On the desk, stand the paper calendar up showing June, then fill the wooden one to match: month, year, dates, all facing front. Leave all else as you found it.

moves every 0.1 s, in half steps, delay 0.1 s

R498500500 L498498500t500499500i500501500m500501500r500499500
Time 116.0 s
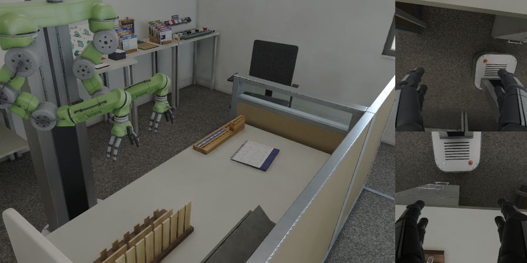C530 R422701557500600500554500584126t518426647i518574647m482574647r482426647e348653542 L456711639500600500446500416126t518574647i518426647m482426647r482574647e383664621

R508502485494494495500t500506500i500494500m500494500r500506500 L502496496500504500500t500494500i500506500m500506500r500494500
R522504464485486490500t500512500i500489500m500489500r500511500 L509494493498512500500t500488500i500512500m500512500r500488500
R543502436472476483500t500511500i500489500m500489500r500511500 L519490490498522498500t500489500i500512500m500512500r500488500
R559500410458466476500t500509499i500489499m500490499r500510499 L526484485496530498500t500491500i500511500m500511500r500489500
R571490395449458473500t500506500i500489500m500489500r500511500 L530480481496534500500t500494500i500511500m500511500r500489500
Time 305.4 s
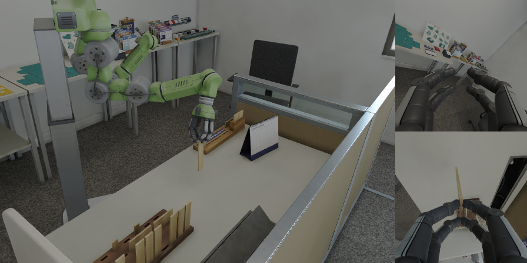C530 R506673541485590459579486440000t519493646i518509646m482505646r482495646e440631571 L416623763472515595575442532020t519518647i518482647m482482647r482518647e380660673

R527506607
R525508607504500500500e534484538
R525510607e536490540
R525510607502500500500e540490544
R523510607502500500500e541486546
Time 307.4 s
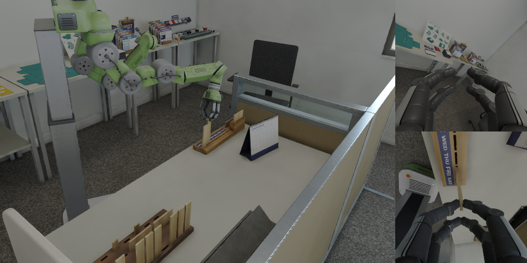C530 R517688621482591462579490440000t519493646i518509646m482505646r482495646e461622606 L416623763472515595575442532020t519518647i518482647m482482647r482518647e380660673

hold
R496498496
hold
R498498496
hold
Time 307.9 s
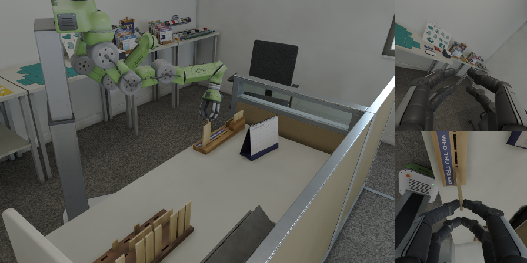C530 R517688620482591462579490439000t519493646i518509646m482505646r482495646e461622606 L416623763472515595575442532020t519518647i518482647m482482647r482518647e380660673

hold
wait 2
R500502500500498500500
R500504500500496500500e502516502 Le502498500
R500504500e500518500
R498506500e500516500 Le504500502
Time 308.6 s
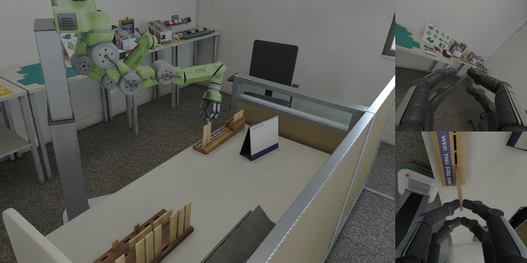C530 R517689620483591462580490441000t519493646i518509646m482505646r482495646e461624606 L416623763472515595575442532020t519518647i518482647m482482647r482518647e380660673

R498504500
R498506498
R498508498
R498510498
R498508498
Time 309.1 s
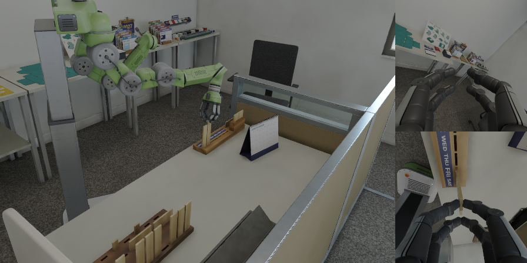C530 R518691620483591462580490441000t519493646i518509646m482505646r482495646e461626606 L416623763472515595575442532020t519518647i518482647m482482647r482518647e380660673

R496508498
R496510498
R498510500
R498508500
R498506498502500498500
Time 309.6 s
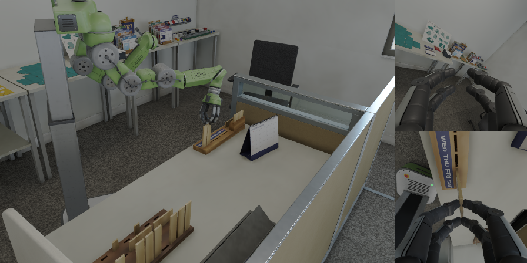C530 R518694620483591462580490441000t519493646i518509646m482505646r482495646e461628606 L416623763472515595575442532020t519518647i518482647m482482647r482518647e380660673

hold
hold
hold
hold
hold
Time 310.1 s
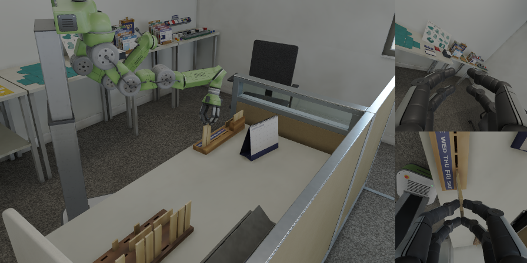C530 R518694620483591463580490441000t519493646i518509646m482505646r482495646e461629606 L415623763472515595575442532020t519518647i518482647m482482647r482518647e380660673

hold
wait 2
Rt500510495i500485493m500486493r500513493
Rt500501500i500498500m500499500r500501500
Rt500499500i500501500m500501500r500499500
Rt500499500i500501500m500502500r500499500
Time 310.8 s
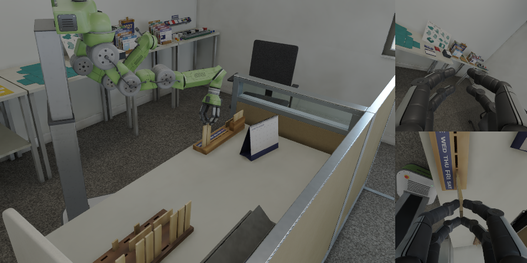C530 R518694620483591463580490441002t519491647i518510647m482505646r482493646e461629606 L416623763472515595575442532020t519518647i518482647m482482647r482518647e380660673

Rt500498499i500502499m500502499r500499499
Rt500498499i500502499m500502499r500498499
Rt500492500i500508500m500509500r500492500
Rt500490501i500510501m500513501r500488501
Ri500508501
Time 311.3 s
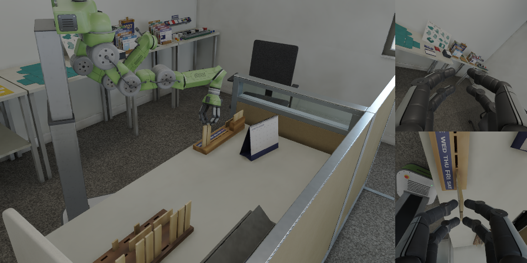C530 R518695620483591462580490441014t519485646i518515646m482511646r482488646e461629606 L416623763472515595575442532020t519518647i518482647m482482647r482518647e380660673

Ri500504500
R498498500m500503500r500497500
hold
hold
R498496498
R498490498
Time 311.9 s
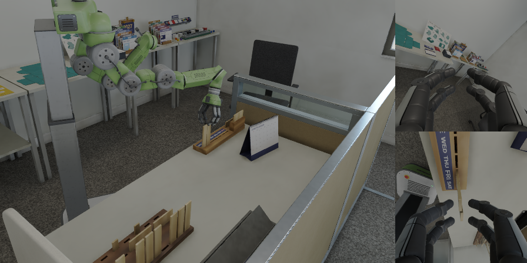C530 R518694621483591462580490441025t519480647i518521646m482521647r482479646e461629606 L416623763472515595575442532020t519518647i518482647m482482647r482518647e380660673

R498482498
R496474498
R496464498
R494460481e495494491 Le502498500
R487462446e483508470
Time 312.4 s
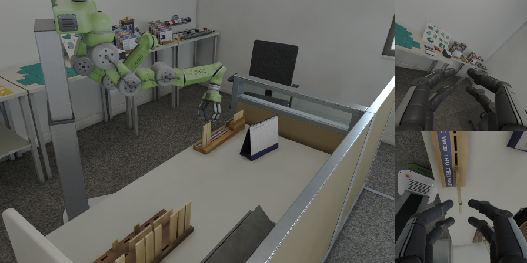C530 R518688620483591463580490441025t519480647i518521646m482521647r482479646e461626606 L416623763472515595575442532020t519518647i518482647m482482647r482518647e380660673

R479472413 Le502500500
R474482397500500502500
R473492391
R475492393
R475494395500502502500
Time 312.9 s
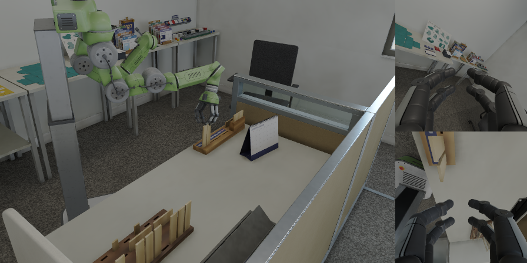C530 R512683597483591463580491441025t519480647i518521646m482521647r482479646e452629594 L415623763472515595575442532020t519518647i518482647m482482647r482518647e380660673

R475494395
R479494413
R487496452498500502500
R495498485
hold
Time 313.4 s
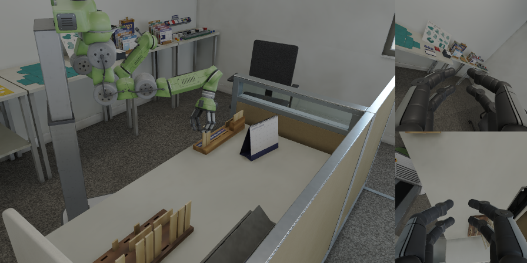C530 R508682578482591463580492440025t519480647i518521646m482521647r482479646e444632583 L415623763472515595575442532020t519518647i518482647m482482647r482518647e380660673

hold
R498500500
hold
B507503500
B519510501
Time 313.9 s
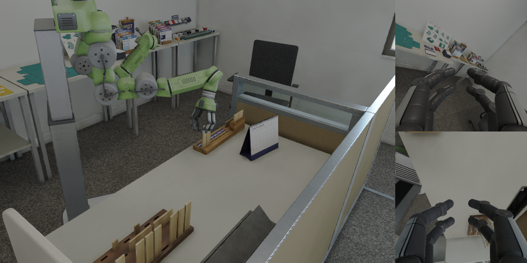C530 R508682578482591463580491440025t519480647i518521646m482521647r482479646e445632583 L416623763472515595575442532020t519518647i518482647m482482647r482518647e380660673

B531517501
B538520501
B538519501
B530516502
B516509501
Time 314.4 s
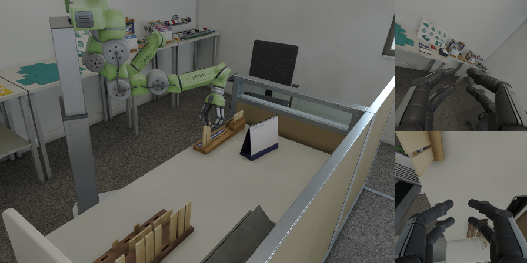C530 R521682594482591462580491441025t519480647i518521646m482521647r482479646e456632596 L428624779471515595575442532020t519518647i518482647m482482647r482518647e390660686

hold
hold
hold
hold
hold
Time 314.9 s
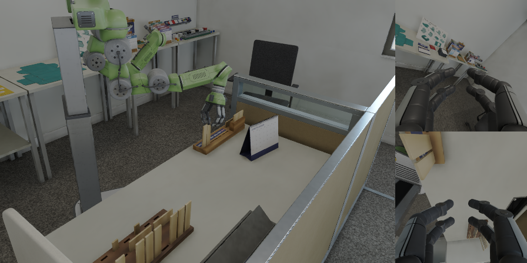C530 R520681593483591463580491441025t519480647i518521646m482521647r482479646e457632600 L426622778471515595575441532020t519518647i518482647m482482647r482518647e392660689

hold
hold
hold
hold
hold
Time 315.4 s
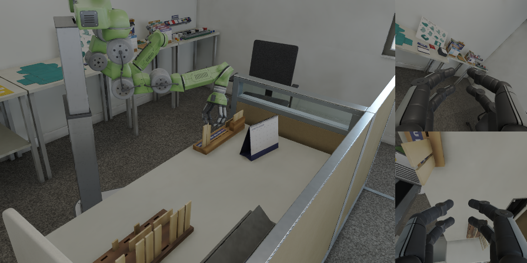C530 R522682595482591463580491441025t519480647i518521646m482521647r482479646e458632600 L429623780471515595575442532020t519518647i518482647m482482647r482518647e393660689

R490494459
R482492420e477504468
R477494395
R473500393
R471506390500500502500
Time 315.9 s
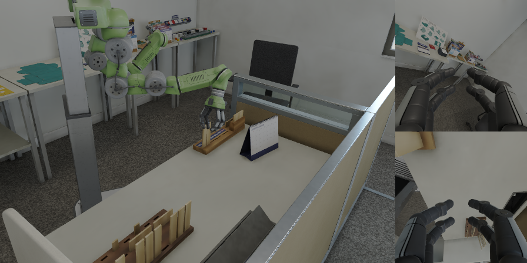C530 R518681579482591463580492441025t519480647i518521646m482521647r482479646e454633595 L428623780471515595575442532020t519518647i518482647m482482647r482518647e393659689

R473506393
R475506393
R475506393500502500500
R475504393
R475504393
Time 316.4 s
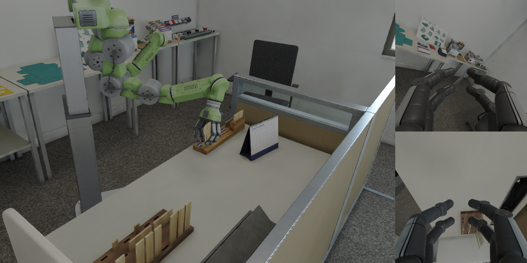C530 R512683551481591464580493440025t519480647i518521646m482521647r482479646e449640586 L428623780471515595575442532020t519518647i518482647m482482647r482518647e393659689

R475504393
R473504393
R473504395498500502500
R475506395
R475506395
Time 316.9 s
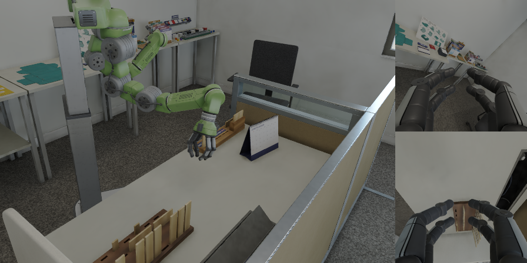C530 R506684523480591464579494440025t519480647i518521646m482521647r482479646e449645576 L428623779471515595575442532020t519518647i518482647m482482647r482518647e393659689

R475504393500500500500
R475504393
R475504393
R475504395
R477504395
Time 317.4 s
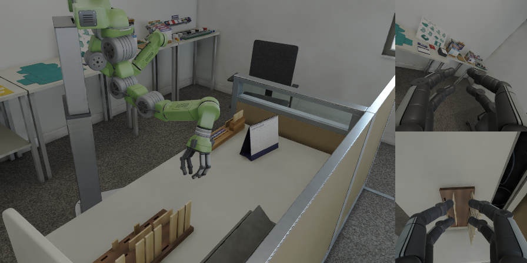C530 R499686495479591465579495439025t519480647i518521646m482521647r482479646e452645564 L428623779471515595575442532020t519518647i518482647m482482647r482518647e393659689

R476504397
R478506401498500500500e512490441 Le500498500
R480512418
R484518438
R492512463
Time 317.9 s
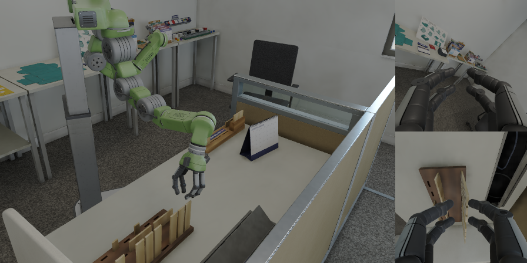C530 R494689470479591465579495439025t519480647i518521646m482521647r482479646e455642549 L428623779471515595575442532020t519518647i518482647m482482647r482518647e393659689

R496506483
R498500496
R498500500500500500500
hold
hold
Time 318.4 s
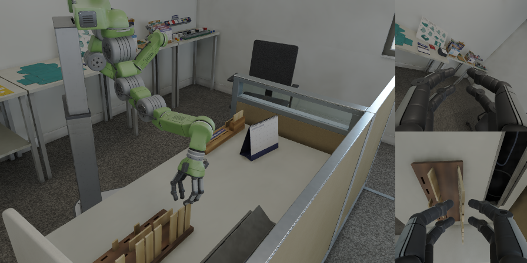C530 R493691466479591465579495439025t519480647i518521646m482521647r482479646e456642546 L428623779471515595575442532020t519518647i518482647m482482647r482518647e393659689

hold
R498498502
R498498504
R499498508
hold
hold
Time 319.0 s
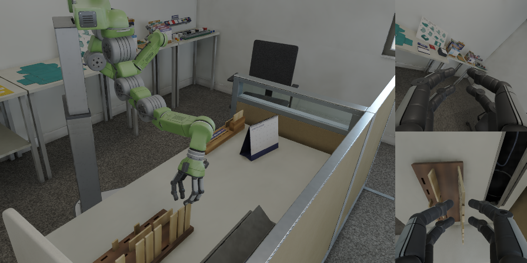C530 R494691467479591465579495439025t519480647i518521646m482521647r482479646e456642546 L428623779471515595575442532020t519518647i518482647m482482647r482518647e393659689

hold
R498506498t500504500i500497500m500497500r500502500
R498514498t500506500i500495500m500495500r500505500
R498518498t500506500
R500516500t500506500i500495500m500495500r500505500
R498510502t500506500i500495500m500495500r500505500
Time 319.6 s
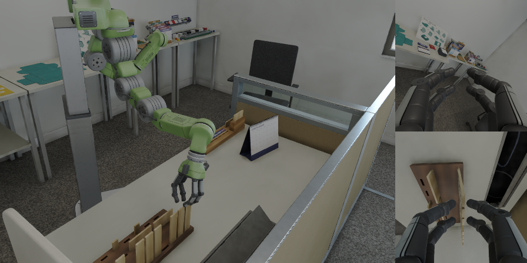C530 R494694466479591465579495439016t519485647i518517647m482517647r482483647e456642546 L428623779471515595575442532020t519518647i518482647m482482647r482518647e393659689

Rt500506500i500495500m500495500r500505500
Rt500506500i500495500m500495500r500505500
Rt500506500i500495500m500495500r500505500
Rt500501500i500499500m500495500r500505500
Rt500500499m500495500r500505500
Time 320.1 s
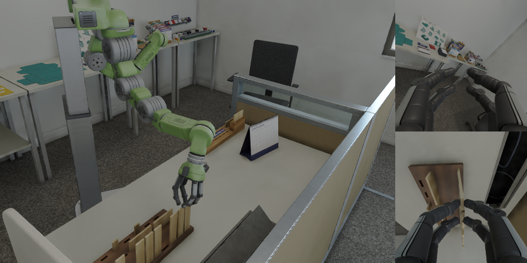C530 R494695466479591465579495439003t519493648i518512647m482510647r482490647e456643546 L428623779471515595575442532020t519518647i518482647m482482647r482518647e393659689

Rt500502499i500497499m500497500r500503500
Rt500510496i500488495m500491496r500509496
Rt500517492i500479490m500482490r500518490
Rt500520489i500472485m500476485r500524485
hold
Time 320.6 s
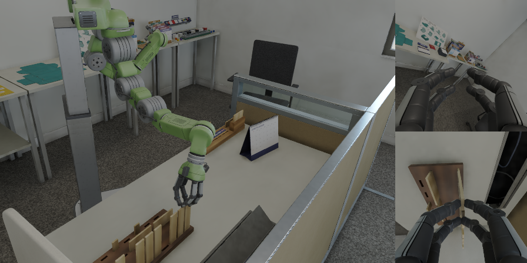C530 R494695466479591465579495439001t519495647i518512647m482506646r482494646e456643546 L428623779471515595575442532020t519518647i518482647m482482647r482518647e393659689

R498490502t500518490r500522487
R498484500m500478487
R498476500
R499470508
R506470537
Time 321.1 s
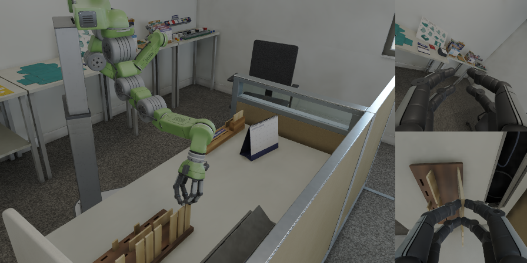C530 R494693466479591465579495439000t519495646i518511647m482505645r482495645e456642546 L428623779471515595575442532020t519518647i518482647m482482647r482518647e393659689

R513474570
R520482597
R523488607
R523492611
R525492611
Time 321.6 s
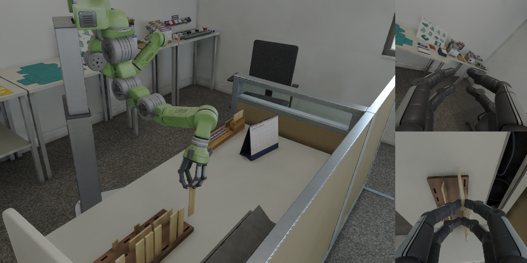C530 R498687484479591464579494440000t519495646i518511647m482505645r482495645e454644557 L428623779471515595575442532020t519518647i518482647m482482647r482518647e393659689

R525494611
R525494611
R525494611504502502500
R525494613
R525494613e498492542
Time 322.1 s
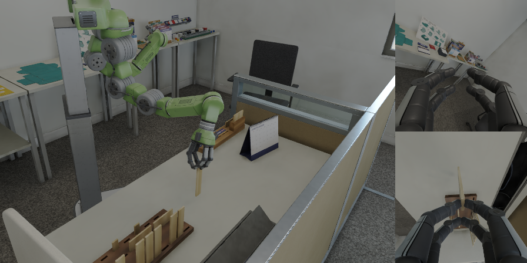C530 R505686513479591465579495439000t519495646i518511647m482505645r482495645e452645571 L428623779471515595575442532020t519518647i518482647m482482647r482518647e393659689

R523494611
R525494611
R525496611
R525494611e506464535 Le500502500
R525494611
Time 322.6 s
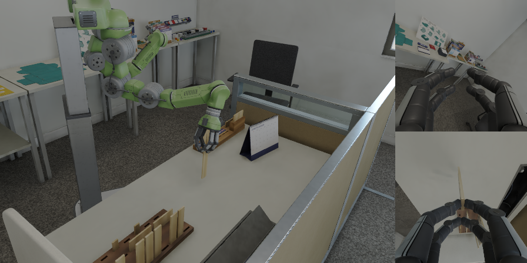C530 R511684541478591465579495439000t519495646i518511647m482505645r482495645e451641581 L428623779471515595575442532020t519518647i518482647m482482647r482518647e393659689

R525494613502500500500
R525496611
R525492609502500500500e525474535 Le502502500
R525494611
R525494611
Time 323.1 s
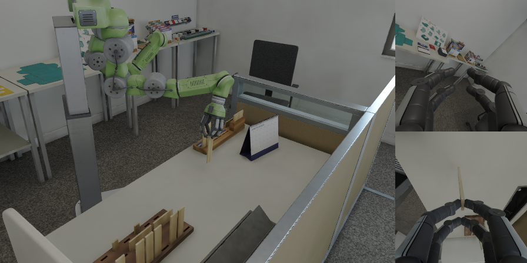C530 R518683570478591465579496439000t519495646i518511647m482505645r482495645e455633590 L428623779471515595575442532020t519518647i518482647m482482647r482518647e393659689

R523494609502500500500e536476540
R523492609e538478542 Le502504500
R523492609502500500500t500517491i500472484e541482546
R525492609e543480549
R523496607e543486551 Le504500502
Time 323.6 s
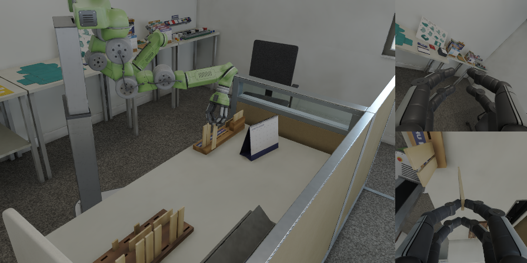C530 R525682599477591465579497439000t519495646i518511647m482505645r482495645e464627602 L428623780471515595575442532020t519518647i518482647m482482647r482518647e393660689

R517498606e539486552
R508506599502500500500e529492549 Le502500502
R487522573
R467534545
R468532521
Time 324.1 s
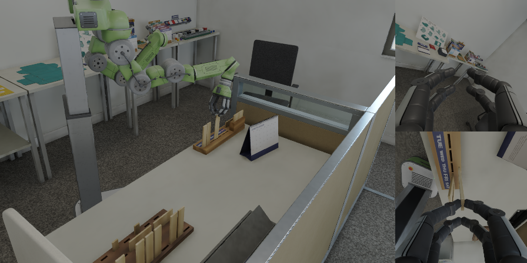C530 R528683625477591465579497439000t519495646i518511646m482505645r482495645e472624614 L428623780471515595575442532020t519518647i518482647m482482647r482518647e393660689

R481516510
hold
R498502500502500500500
hold
hold
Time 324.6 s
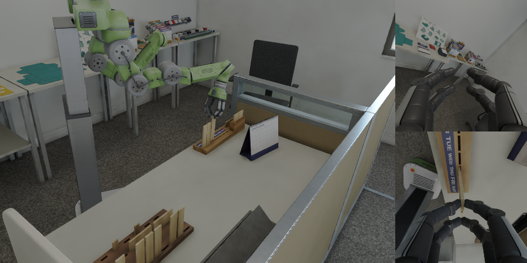C530 R523688628477591466579498439000t519495646i518511646m482505645r482495645e468627615 L428623780471515595575442532020t519518647i518482647m482482647r482518647e393660689

hold
hold
R496498496
R497498494
hold
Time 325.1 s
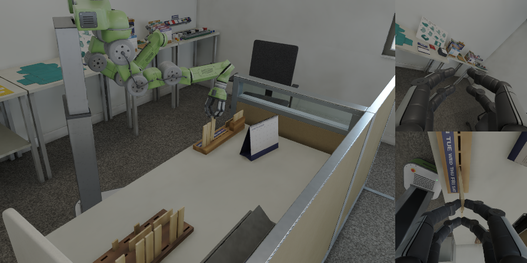C530 R523688628477591467579498439000t519495646i518511646m482505645r482495645e468627615 L428623780471515595575442532020t519518647i518482647m482482647r482518647e393660689

R498498498
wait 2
R498500498500498500500
R500504496
R500506496500498498500
R500504498500498498500
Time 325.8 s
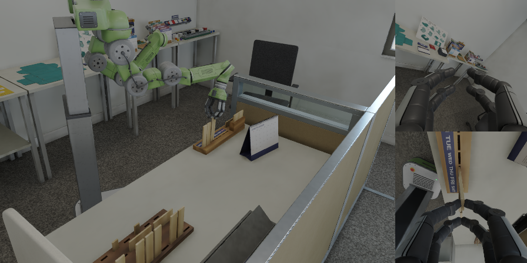C530 R524689627477591466580498440000t519495646i518511646m482505645r482495645e468628615 L428623780471515595575442532020t519518647i518482647m482482647r482518647e393660689

R498504500
R498506500
R498508498
R498508498
R498510498
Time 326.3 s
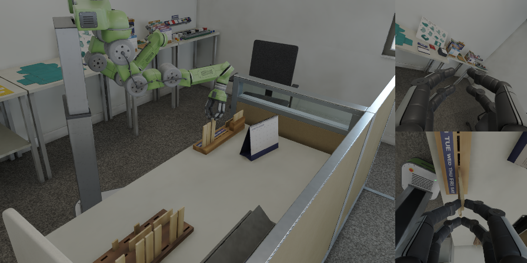C530 R524690627478591466580497440000t519495646i518511646m482505645r482495645e468629615 L428623780471515595575442532020t519518647i518482647m482482647r482518647e393660689

R498510500
R498508500
R498508500
R496510498
R496510498
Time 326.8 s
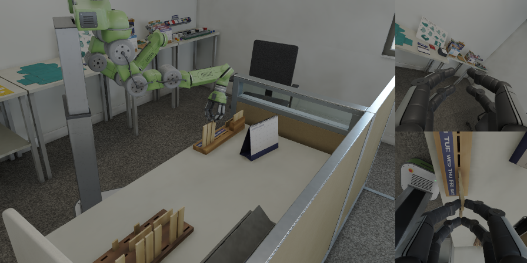C530 R524693627478591466580497440000t519495646i518511646m482505645r482495645e468631615 L428623780471515595575442532020t519518647i518482647m482482647r482518647e393660689

R498506498
hold
hold
hold
hold
